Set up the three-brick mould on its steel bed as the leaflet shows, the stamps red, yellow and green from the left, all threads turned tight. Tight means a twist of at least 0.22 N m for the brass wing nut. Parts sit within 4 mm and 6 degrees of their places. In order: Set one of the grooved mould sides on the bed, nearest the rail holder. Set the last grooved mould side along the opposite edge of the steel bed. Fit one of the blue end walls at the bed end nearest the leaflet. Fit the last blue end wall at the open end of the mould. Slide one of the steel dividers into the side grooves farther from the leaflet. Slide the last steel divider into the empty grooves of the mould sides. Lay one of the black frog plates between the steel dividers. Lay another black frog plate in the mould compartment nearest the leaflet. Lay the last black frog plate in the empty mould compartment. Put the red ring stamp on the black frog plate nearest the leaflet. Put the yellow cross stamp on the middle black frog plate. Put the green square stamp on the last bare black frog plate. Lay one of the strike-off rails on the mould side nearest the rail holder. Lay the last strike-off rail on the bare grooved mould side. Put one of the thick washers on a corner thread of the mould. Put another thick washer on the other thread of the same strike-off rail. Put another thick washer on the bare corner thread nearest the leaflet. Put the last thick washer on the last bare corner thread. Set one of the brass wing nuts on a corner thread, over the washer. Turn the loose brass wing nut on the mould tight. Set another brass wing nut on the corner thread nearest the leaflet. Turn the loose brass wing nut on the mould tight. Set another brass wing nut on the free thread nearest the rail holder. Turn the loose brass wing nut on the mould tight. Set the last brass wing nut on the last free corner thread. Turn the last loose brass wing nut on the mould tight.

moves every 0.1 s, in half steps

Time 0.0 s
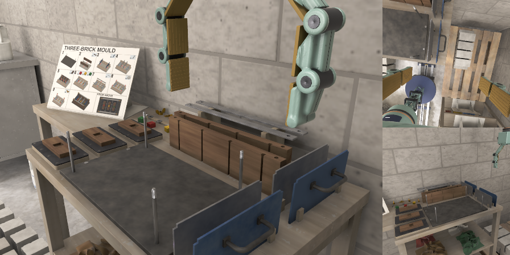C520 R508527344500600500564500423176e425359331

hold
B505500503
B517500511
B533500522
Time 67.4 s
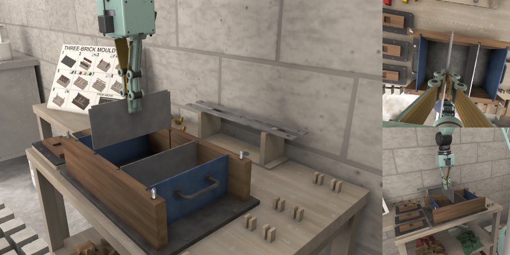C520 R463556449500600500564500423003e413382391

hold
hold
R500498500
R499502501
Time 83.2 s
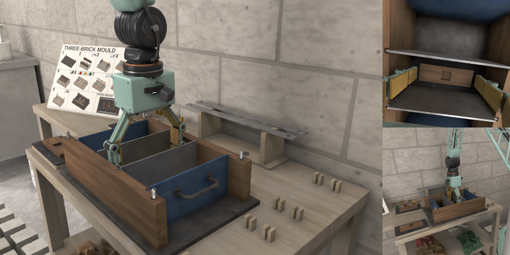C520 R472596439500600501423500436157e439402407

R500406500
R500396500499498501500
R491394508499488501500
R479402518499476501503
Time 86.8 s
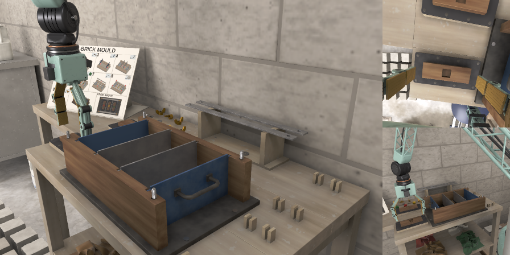C520 R407593501499600500565500424164e392408442

hold
hold
R499512499
R499524499500500500500
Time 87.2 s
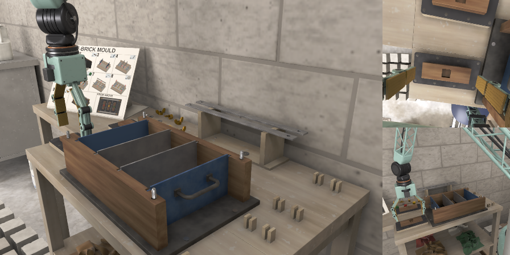C520 R407594501500600500565500424164e391408442

R500536500
R500538500
R500536500
R500526500500500500477
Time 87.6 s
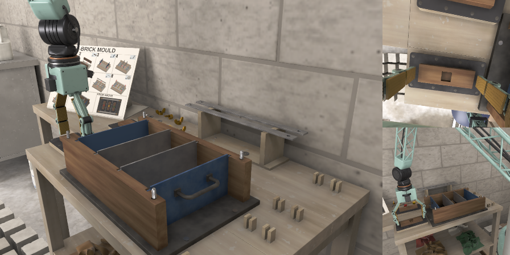C520 R407602501500600500565500424164e393413446

R500514500
hold
hold
hold
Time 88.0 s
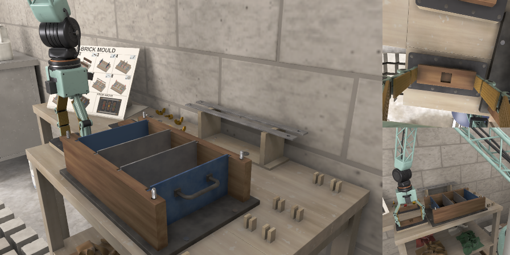C520 R407603501500600499565500424149e393414448

hold
R500496500
R500486500
R500468500
R500438500
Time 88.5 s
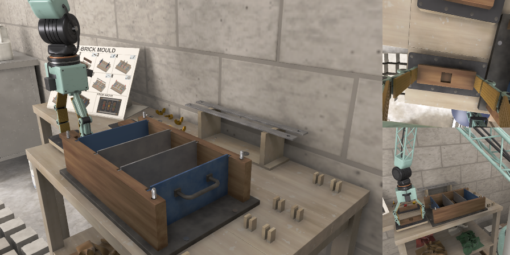C520 R407599501500600500565500424149e393413446

R500408500
R503388497
R507386493500504500500
R517406486500526500500
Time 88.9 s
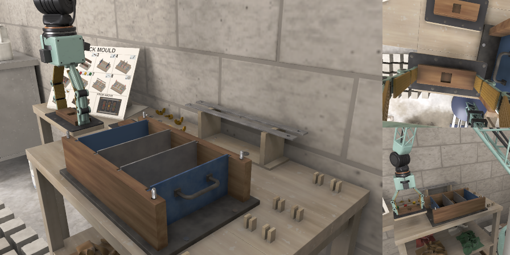C520 R408578500500600500563500422149e389400433

R528428478499550501500
R541448465499562501500
R553458454499564501500
R564468443500566500500
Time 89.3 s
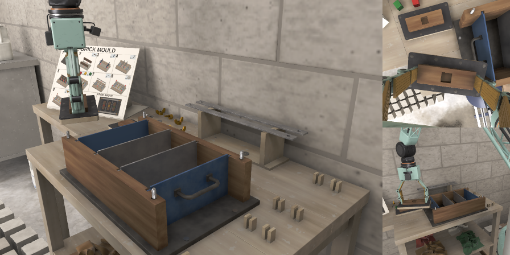C520 R417567492499600501523501403149e392393422

R576478434499564499500
R583486427497562500500
R587492426496558499500
R590498423497554497500
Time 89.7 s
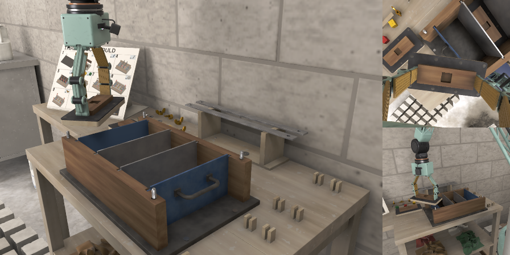C520 R434565478498600501479500402149e401389412

R588502422497552497500
R584506426497556497500
R576512434496562499500
R557516450496560499500
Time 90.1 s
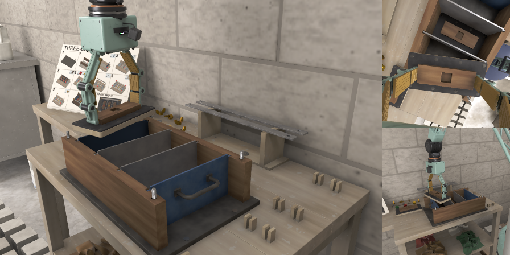C520 R449566465498600501445500416149e411388404

R538518465497554497500
R520518483496538496500
R507516493497520497500
R501510499
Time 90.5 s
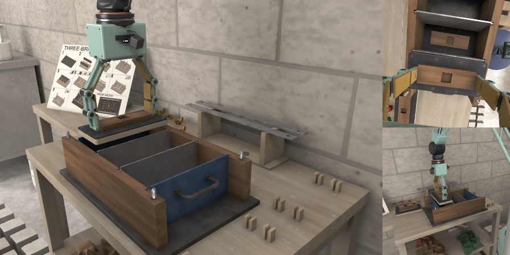C520 R454571460499600500423499436149e415389405

R500502500
R499498501501500499500
hold
R500498500
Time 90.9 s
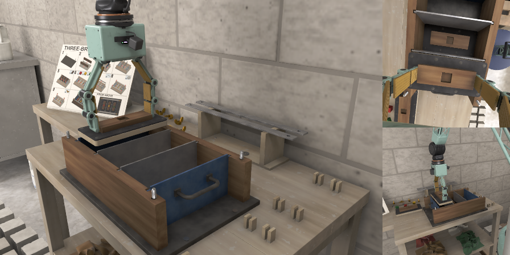C520 R454571460500600500423500436149e415389405

hold
R501500501499500501500
R501504501
R501506501
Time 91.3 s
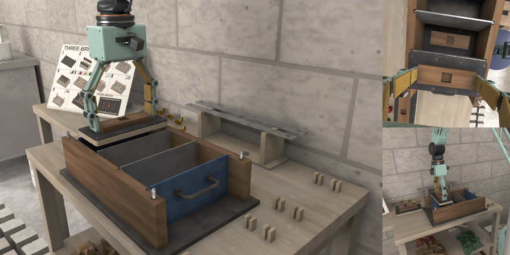C520 R455572460499600500423499436149e416390405

R499506499
R499506499
R500508500
R500508500
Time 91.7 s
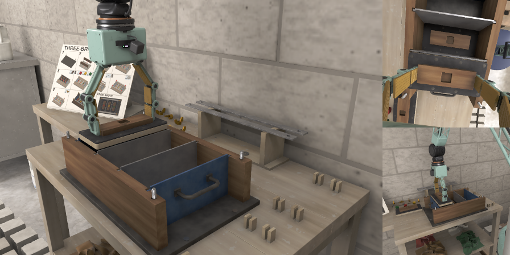C520 R455574460499600500423499436149e416391407

R500508500
R500508500
R500510500
R500510500
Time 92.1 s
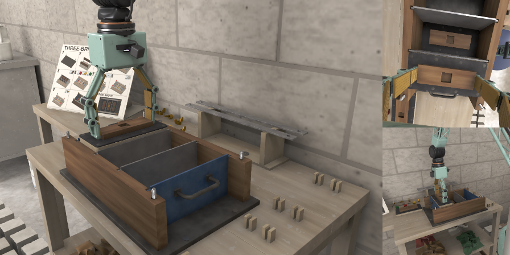C520 R455576460499600500423499436149e417392408

R500508500
R500508500
R500508500
R500510500
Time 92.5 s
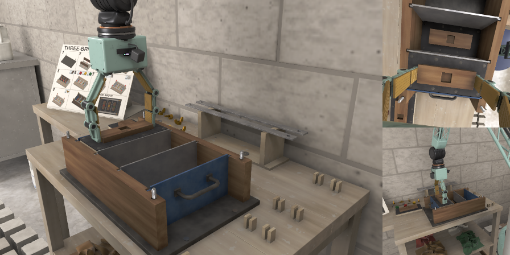C520 R455578460499600500423499436149e418393409

R499508499
hold
hold
hold
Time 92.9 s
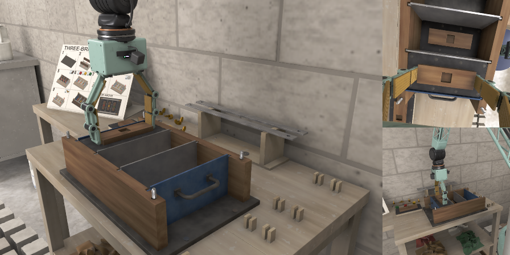C520 R454579460499600500423499436149e419394410

R500510500
R500522500
R500538500
R500544500
